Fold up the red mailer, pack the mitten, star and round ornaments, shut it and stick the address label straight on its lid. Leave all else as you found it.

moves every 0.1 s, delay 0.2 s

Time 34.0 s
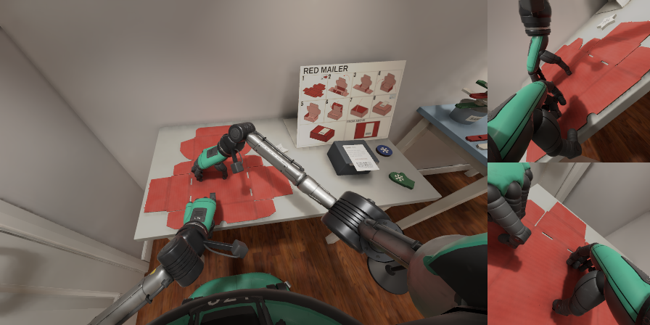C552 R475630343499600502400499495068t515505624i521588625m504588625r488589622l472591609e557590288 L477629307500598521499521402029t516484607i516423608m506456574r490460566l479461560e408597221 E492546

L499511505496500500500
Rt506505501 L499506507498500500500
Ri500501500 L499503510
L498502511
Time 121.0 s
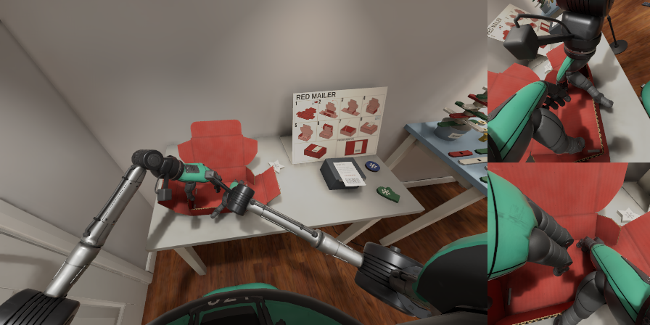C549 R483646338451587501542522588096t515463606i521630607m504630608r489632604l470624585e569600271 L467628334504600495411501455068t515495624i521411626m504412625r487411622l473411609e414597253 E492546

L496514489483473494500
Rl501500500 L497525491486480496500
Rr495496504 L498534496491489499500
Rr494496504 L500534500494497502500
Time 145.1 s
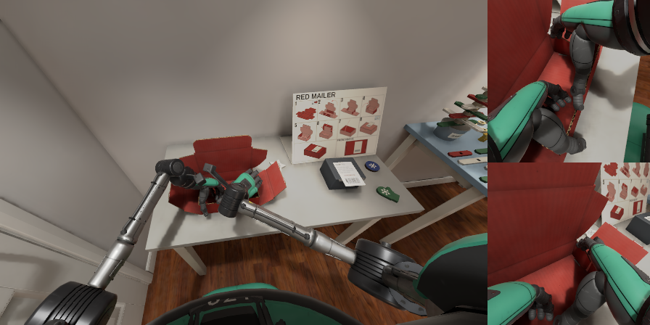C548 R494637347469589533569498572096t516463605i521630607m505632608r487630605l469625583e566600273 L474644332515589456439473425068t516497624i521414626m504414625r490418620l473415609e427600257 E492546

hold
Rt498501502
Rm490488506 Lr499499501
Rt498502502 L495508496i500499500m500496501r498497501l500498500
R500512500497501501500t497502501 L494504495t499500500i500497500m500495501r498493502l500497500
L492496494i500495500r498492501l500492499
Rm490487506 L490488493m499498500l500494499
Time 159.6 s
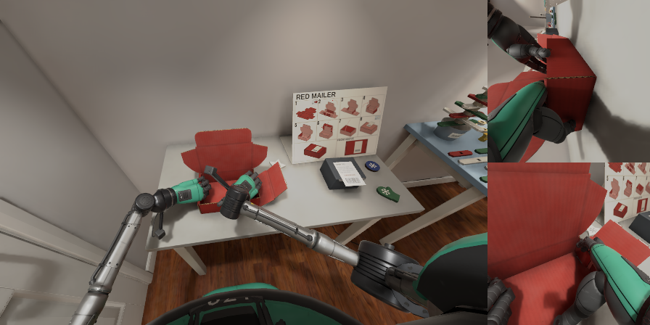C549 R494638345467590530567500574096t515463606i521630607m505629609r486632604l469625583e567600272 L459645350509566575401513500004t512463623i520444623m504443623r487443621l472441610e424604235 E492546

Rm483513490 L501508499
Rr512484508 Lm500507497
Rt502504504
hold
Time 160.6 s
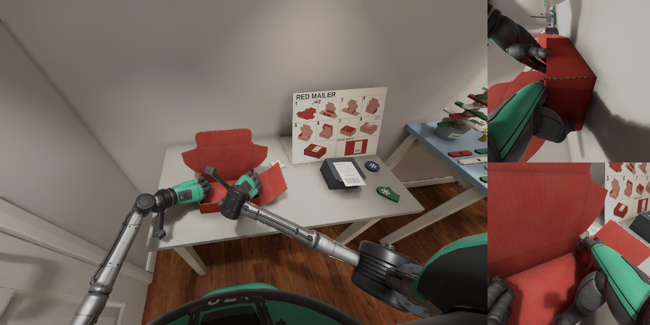C548 R494639345467590529567500575096t516464606i521630607m505630609r486631604l469625583e567600272 L459645351509565575401513500004t512463623i521444623m505444624r487443621l472441609e424604235 E492546

Rt501503503m482514489
Rr513482508 L502516499
Rm481514488r514482508
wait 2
Lt506473488i499509497m500505498r501503499
Lt506479492i499506498m500503499r501502499l500502500
Rt500503502 Lt505484494i500503499m500502499
Rm480514487r514481509 L503517499t505487496i500502500m500501500r500501500
Lt504488497i500501500
Rr515481509 L502516499t504490497
Li500500499m499500500
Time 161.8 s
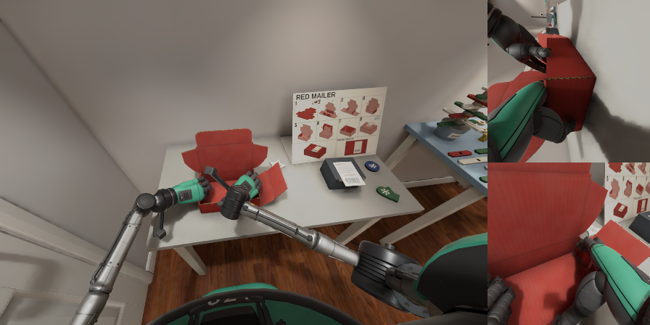C548 R494639346467590530567500574096t515464606i521630607m505630609r487632604l469625583e567600273 L460645351509565575401514500006t512464623i521444624m504443624r487442621l472441610e425604236 E492546

Lt504491498
Rm479514487r515480509 Li500499500
Lt504492498
Lm501500500
Rm479515486
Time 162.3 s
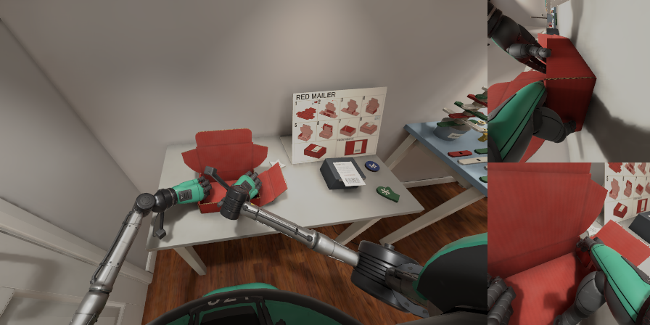C548 R494639346467590530567500574096t515463606i521630607m505630609r487632604l469625583e567600273 L460645351510566575401514500007t512465624i521443624m504443624r487442622l472441610e424604236 E492546

L502514500t505486495i500503499m500502499r500502499
L500510499t506475490i500509497m500505498r501504499l501502499
Rm478515486 L499506499t507467484i500514495m500508497r501505498
Rr516480508 L499502499i499513495l501503499
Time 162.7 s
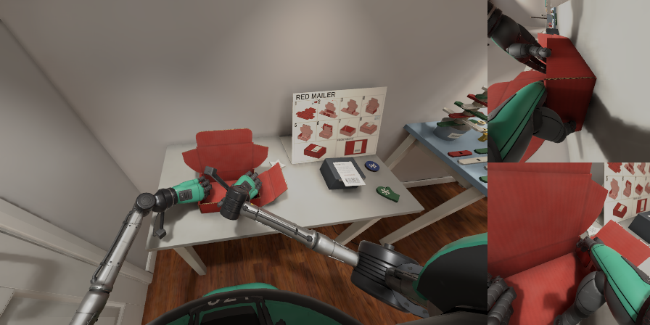C548 R494639345468590530567500574096t515464606i521630607m505630609r487631604l469625583e567600272 L460645351510566575401514500006t512464623i521443624m504443624r487442621l472441610e424604236 E492546

L499501498t507467483i499514494m501508496
Rr516479508 L500504499
Rm478515485 L501507499
Rm478516485 Lt506467484
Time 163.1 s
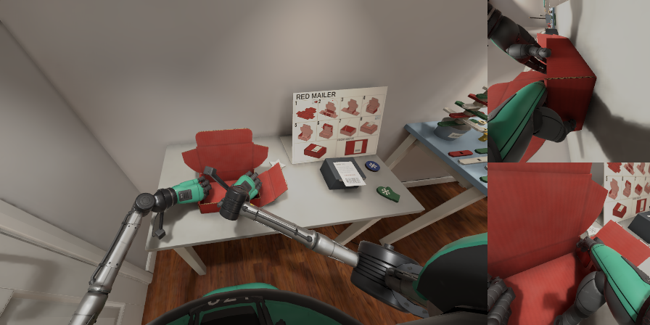C549 R494639345468590530567499574096t514463606i521630607m505629609r487631604l469625583e567600272 L460644350509565575401513501004t513463623i521444624m504443624r488443622l472441609e424604235 E492546

hold
Rt502503503m477516485
Rr516480508
Rm477516484 L500508498
L501511499
Rm477517484 L502513499
Rm476517484r517480508 L502515499
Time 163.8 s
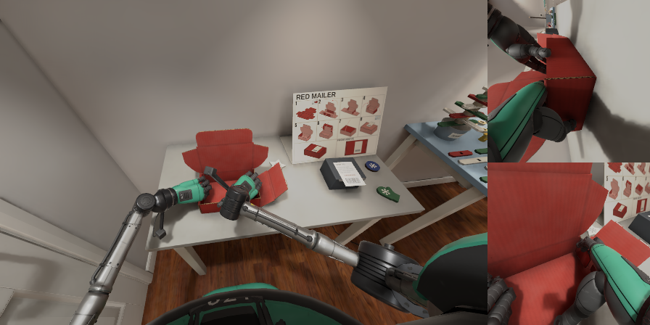C548 R494639345468590530567500574096t515464606i521630607m505629609r487631604l469625583e567600272 L460645350509565575401513500004t513463623i521444624m505444624r488443622l472441609e424604235 E492546

Rt502503502 L502516499
hold
L502516499
R502505504
Rm475517483
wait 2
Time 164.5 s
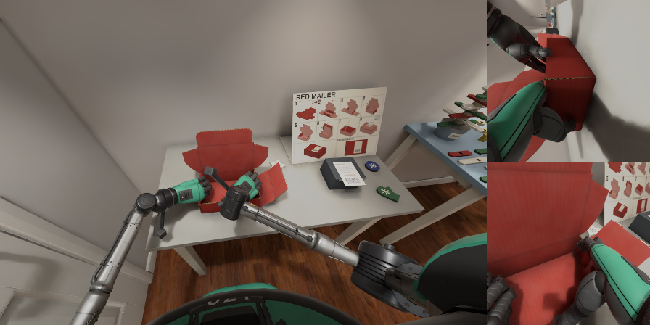C548 R494639345468590530567500574096t515464606i521630607m505630609r487631604l469625583e567600273 L460645351509565575401514500004t512463623i521444624m504444624r487443622l472441609e424604236 E492546

Lt506472487i499510495m500506497r500504499
Lt505478491i499507497m499504498r500503499
Rr517479508 L502517499t505482494i499504499m499503499r500502499l501502499
Lt504485495i500503499m500502499
L502516499t504487496i500502499
Lt504488496r500501500l501501500
Rt501502502 Lt504489497i500501500m500501500
Lt504490497
Rm475517482 Li500501500r500502499
Rt501502501 Lt504491498
hold
L502516499t505485495i500504499m500503499
Rm475518482 Lt506473489i499510496m500506497r501503499l501502499
L502517499t507466483i499514494m500508496r501505498l501503499
Lt507466483
L502516499t508466483m501508496l501502500
Li499514494
Rr517478509
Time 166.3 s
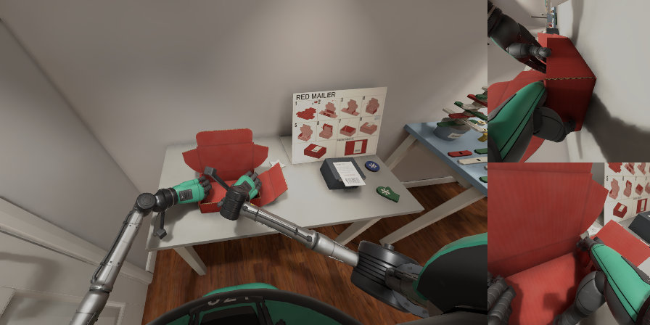C548 R494639345468590530567500574096t515464606i521630607m505630608r487631604l469625583e567600273 L460645351509566575401514500004t512463623i521445624m503444624r488443621l472441609e424604236 E492546

Ll501503499
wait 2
R504505504t501501501 L502512499t507469485i501512495m500507497r500504499
R506505503499501501500 L501508499t506476491i501508497m500505498r500503499
R507504503499500501500 L500504499t505481494i500505498m500504499r500502499l501502500
R507504503499500501500 L500501499t504485495i499503498m500503499
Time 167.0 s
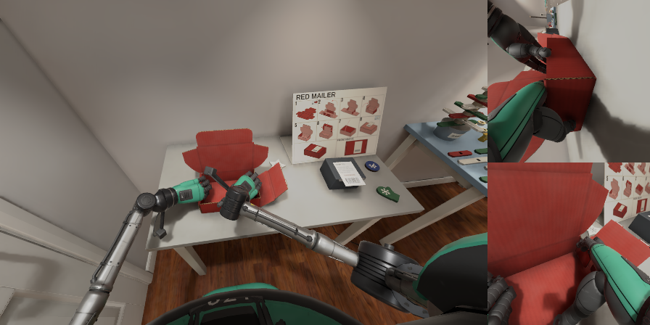C548 R494639345468590530567500574096t515464606i521630607m505630608r487631604l469625583e567600272 L460645351509566574401514500004t512463623i520445624m504444624r487443622l472441609e424604236 E492546

R506504503499500501500m475519481 L500500499t504488496i500503499m500503499
Rt499501501 L500501499t503490497i500502499m500502499r501502499
Rr516477509 L500504499t502491498
L501507499t501492498i500502500r500501500
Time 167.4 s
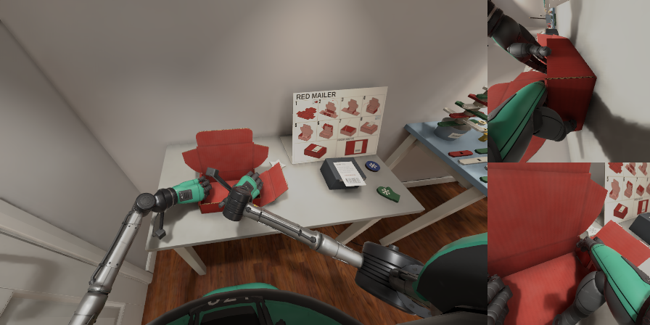C549 R495639344467590529565499576096t516464606i521630607m505629609r488631604l469625583e569600271 L460644350509565575401513501005t513463624i521443624m504443625r487442622l472441610e424604234 E492546

Li500501500
Rt499500500m474520481 Lt501492497m500501499
Lt501493497
Rt499500500 Lt500493498
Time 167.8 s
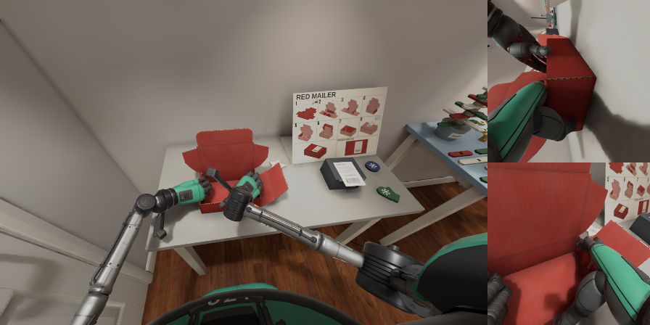C548 R495639345467590529565499576096t516464606i521630607m505630609r488631604l469625583e569600271 L460644350509565576401513501006t513464624i521443625m504443625r487442622l472441610e425604235 E492546

Rm474520480 L500506499t501492498
L500501500t501491497m500502499
R503504503r516476509 L499497501
R502503503 L500496501502498502500t500491497
L501496501502495504500r500502499
R502503502 L501498500502494506500i500502499
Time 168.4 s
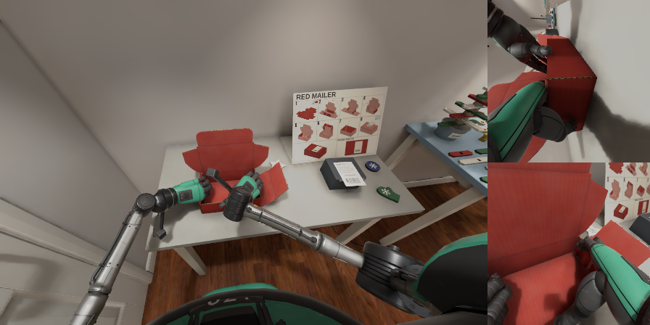C549 R495639344467590529565499576096t515464606i521630607m505630609r488631604l469625583e569600271 L460644350509565576401513501006t514464624i521443625m504443625r487442622l472441610e424604234 E492546

L501498500501494505500r501503499
L500502500501495503500m501503499
R502503501 L500506500i500503499
L499506499
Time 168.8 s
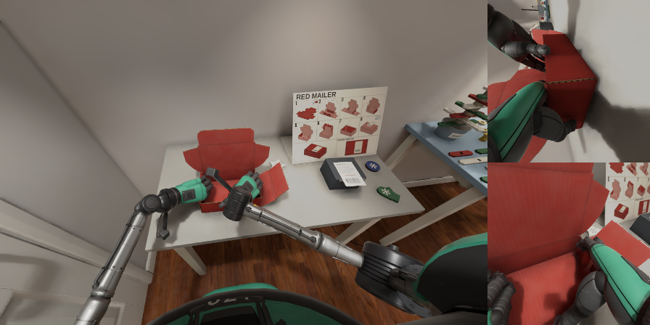C549 R495639344467590529565499576096t515464606i521630607m505630608r488631604l469625583e569600271 L460643350499565576400506494006t513463624i521442625m504442625r487442622l472441610e426605232 E492546

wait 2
L499503500t500492498m500504499
L499505500t500491497i500504499m500504498
R502503502r515476509 L499508500
L499511500m500504498
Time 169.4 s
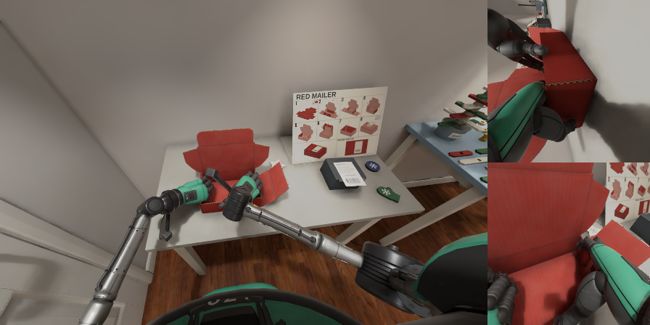C549 R495639344467590529565499576096t515464606i521630607m506631608r488631604l469625583e569600271 L460644350497564577400505492005t513463624i521442624m504442625r488442622l472442610e427605232 E492546

L500513500
L500515500t504490497m500503499l501502499
Rm474518480 L500516500
hold
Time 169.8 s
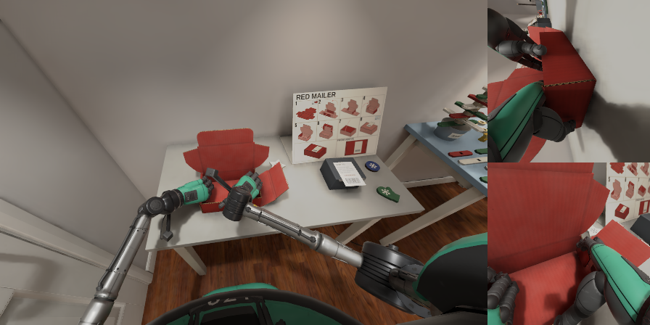C548 R494639345467590529565499576096t515464606i521630607m506631608r488631604l469625583e569600272 L461645351497564577401506491005t512463623i521443625m504443625r488442622l471442610e427605233 E492546

L500516500
hold
Rm474517481r514475509
hold
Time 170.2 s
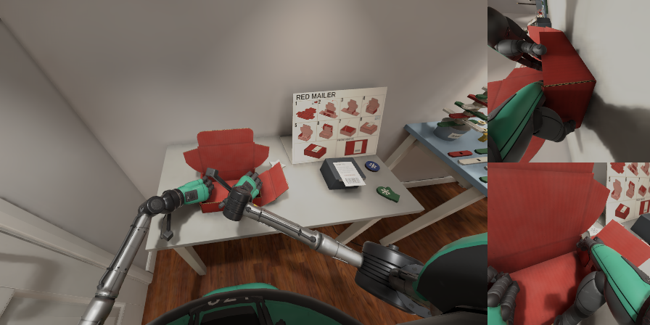C548 R494639345467590529565499576096t515464606i521630607m506631608r488631604l469625583e569600272 L461645351497565576401506491005t511463623i521443624m504443625r488442622l471442609e427605233 E492546

hold
R502503502 L499513500t502495499i500501500m500501500r500501500l501500500
R501503502 L499510500t500499500i500500501m500501500r500500501l499500500
R500503503r514476510 L499506500t500501500i500499500m500499500r500499500l500499500
L499504500t500502500i500498500m500498500r500498499l500498500
R501502502t501500500 L499503501i500498499m500497499r500497499l500498500
Rm475517482 Lt500503500i500498500m500497500r500497500l500497500
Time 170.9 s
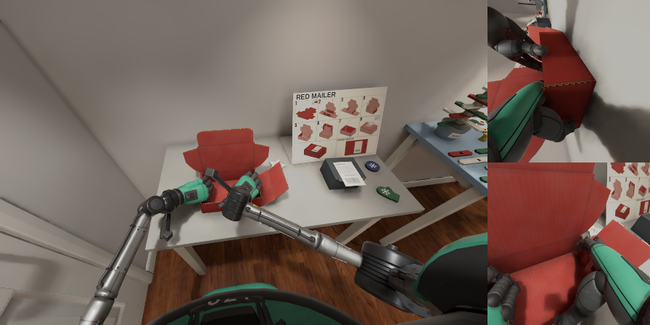C548 R494639345467590529565499576096t514464606i521630607m506631608r488630604l469625583e568600272 L461645350497566575401505491007t511464624i521442625m504442625r488441623l470441609e426605233 E492546

Lt502509500i500491500m500492500r500490500l500490500
R503503502m475516482r513477509 Lt503509500i500491500m500492500
Lt503507500m500494500l501492500
Rr513478509 Ll502496500
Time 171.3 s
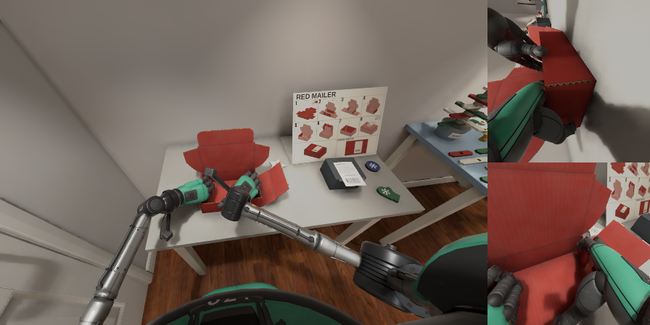C549 R494639345467590529565499576096t515464606i521630607m505631608r488630605l469625583e568600271 L461645350497565576401505491016t511469624i521438625m504437625r488436622l470436609e426605232 E492546

Rm475516483 Lt501501501i500499501l502498500
hold
Lt501500500
Rm475516484 L499503500502504498500t501500500
R503503501498501501500r513479509 L498502500502506496500
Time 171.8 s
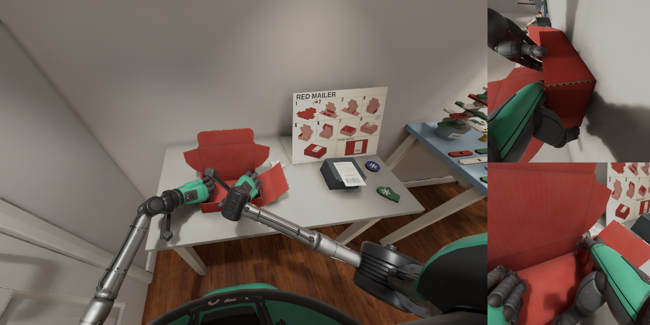C549 R494639345467590529565499576096t515464606i521630607m505631607r488630605l469625583e568600271 L461645350497565576401505491029t514475625i521431626m504431625r488430622l472428609e427605232 E492546

L497501500502507495500
R503503501499501501500 L496500500502507495500
L495500500502506496500
Rm475516485
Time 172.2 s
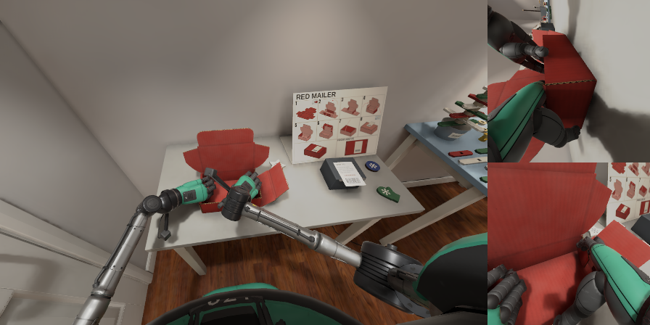C549 R494639344467590528564500576096t515464606i521630607m505631607r488630605l469625583e568600271 L461645350504565576401510496029t515475624i521431626m504431625r488430622l473428609e424604233 E492546

hold
Rr513480509
L498502500
Rr512480509 L498501500
Rm475515486 L498500500
